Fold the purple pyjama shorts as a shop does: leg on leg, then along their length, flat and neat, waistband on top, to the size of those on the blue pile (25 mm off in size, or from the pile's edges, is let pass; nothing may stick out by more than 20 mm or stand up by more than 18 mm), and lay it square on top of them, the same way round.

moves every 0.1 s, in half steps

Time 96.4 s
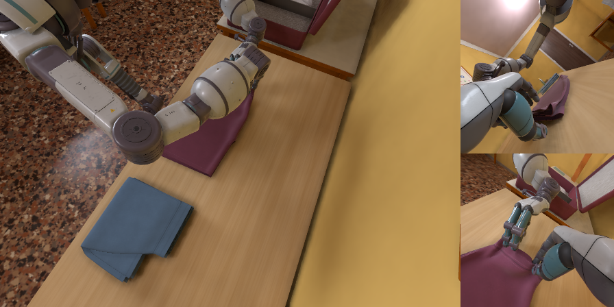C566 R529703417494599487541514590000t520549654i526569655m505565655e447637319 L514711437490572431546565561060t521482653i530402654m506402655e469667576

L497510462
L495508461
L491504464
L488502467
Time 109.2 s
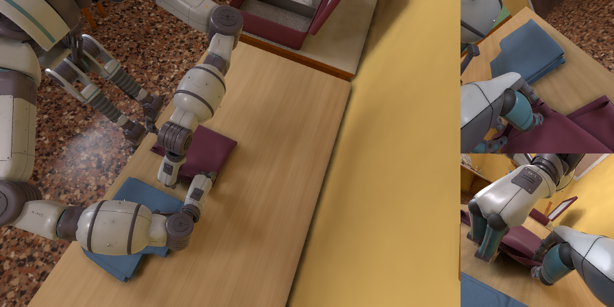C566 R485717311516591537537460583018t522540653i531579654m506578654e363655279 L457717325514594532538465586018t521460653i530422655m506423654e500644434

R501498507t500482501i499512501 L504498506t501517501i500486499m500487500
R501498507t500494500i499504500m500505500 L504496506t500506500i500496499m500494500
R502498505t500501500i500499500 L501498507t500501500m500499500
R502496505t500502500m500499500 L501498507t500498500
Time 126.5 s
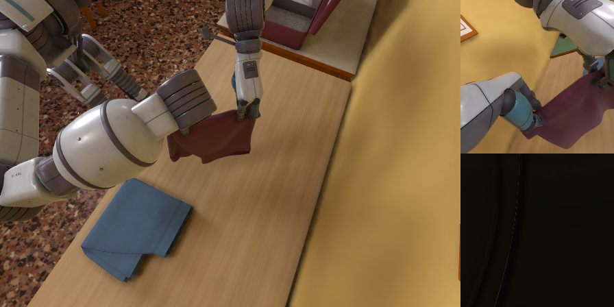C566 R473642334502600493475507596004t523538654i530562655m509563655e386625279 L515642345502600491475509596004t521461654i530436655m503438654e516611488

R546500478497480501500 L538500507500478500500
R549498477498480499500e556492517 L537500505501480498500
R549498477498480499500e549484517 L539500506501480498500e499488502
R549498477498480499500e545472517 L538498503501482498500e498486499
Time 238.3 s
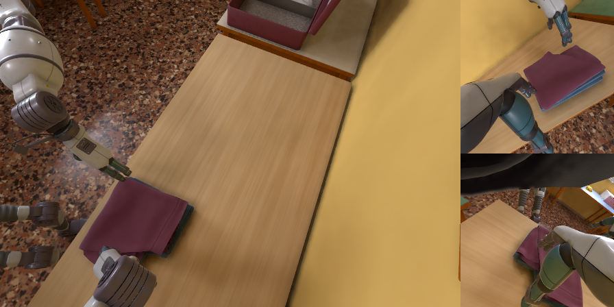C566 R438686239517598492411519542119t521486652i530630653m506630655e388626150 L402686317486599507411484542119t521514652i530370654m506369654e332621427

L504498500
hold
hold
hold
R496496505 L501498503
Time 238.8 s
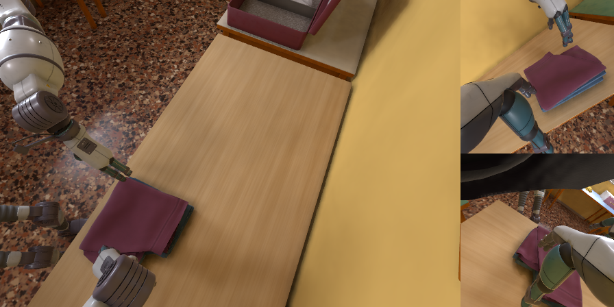C566 R438686239517598492411519542119t521486652i530630653m506630655e388626150 L402686317486599507411484542119t521514652i530370654m506369654e332621427

R491494511 L505494504499500497500
R482488521501502498500 L508488508499502497500
R475486528 L509486510499502497500
R468480534500504500500 L510482513499502497500
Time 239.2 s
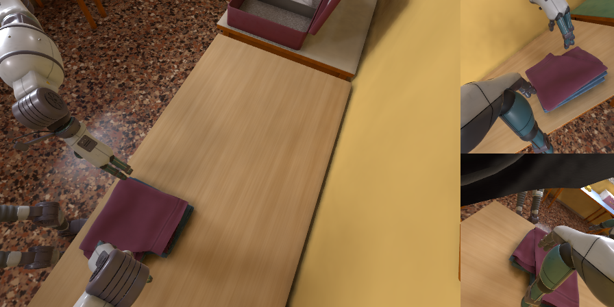C566 R435684242518598492412520543119t521486652i530630653m506630655e388626150 L404684318487599506411486543119t521514652i530370654m506369654e331621427

R464478539 L513480516497502497500
R461476542500504500500e508486512 L515478517498504495500
R460476544e508484512 L515478517
R460476544502504501500e508486512 L513478516497502497500
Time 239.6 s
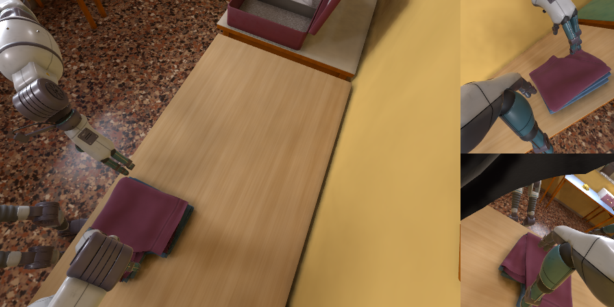C566 R427679251518598491413520545119t521486652i530630653m506630655e390623152 L407680321490599505412489545119t521514652i530370654m506369654e328620429

R461476542501504503500e508490512 L513478516497502497500
R461476542501504503500 L515478517498504495500
R462476545500504500500 L515478515
R462480543 L513480514497502497500
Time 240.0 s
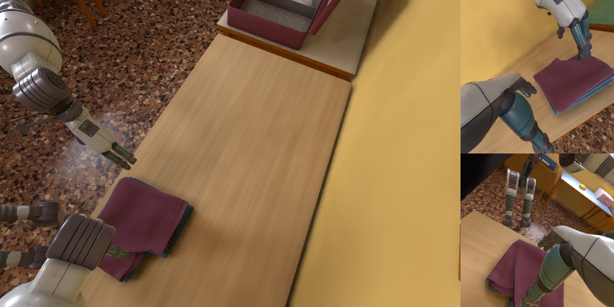C566 R419674259517598490414520548119t521486652i530630653m506630655e392622155 L409675325493600504412492547119t521514652i530370654m506369654e325619430

R467480538500502500500 L512480514497502497500
R471482531502504501500 L510484513499502497500
R476484527e506488511 L509488510499502497500
R481488520 L508490508e496488500
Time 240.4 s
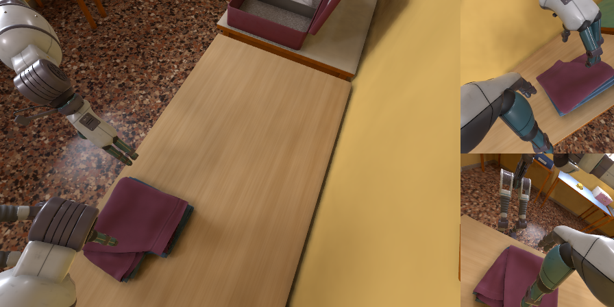C566 R413671266517598490415520550119t521486652i530630653m506630655e394620159 L412672327495600503413494549119t521514652i530370654m506369654e323618431

R487492514 L506492507e495488502
Le497498503
R497500501 L500500500
hold
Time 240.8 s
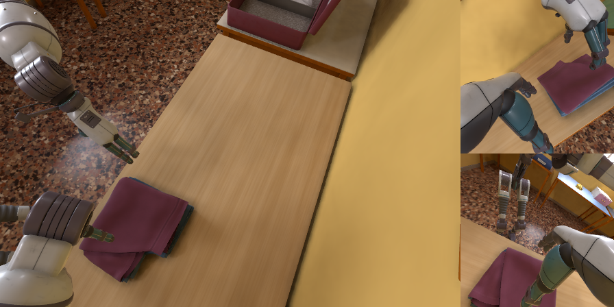C566 R411670268517598490415519550119t521486652i530630653m506630655e394619160 L412671328495600503413494549119t521514652i530370654m506369654e323618431

hold
hold
hold
hold
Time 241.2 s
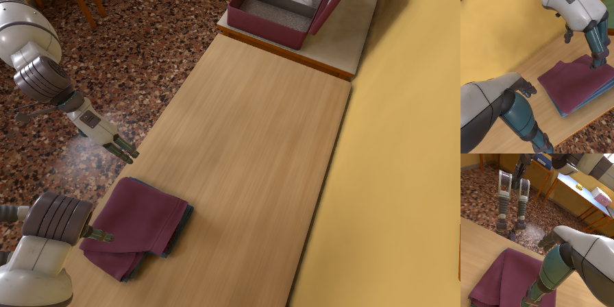C566 R411670268517598491415519550119t521486652i530630653m506630655e394619160 L412671328495600503413494549119t521514652i530370654m506369654e323617431

hold
hold
hold
hold
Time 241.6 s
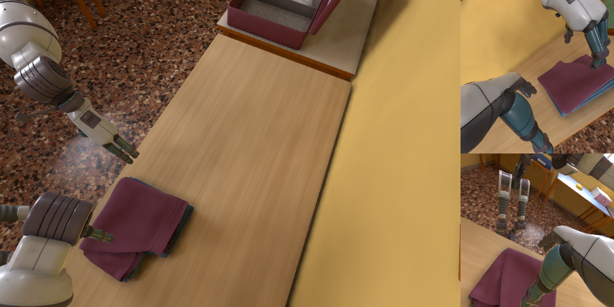C566 R411670268517598491415519550119t521486652i530630653m506630655e394619160 L412671328495600503413494549119t521514652i530370654m506369654e323617431

done
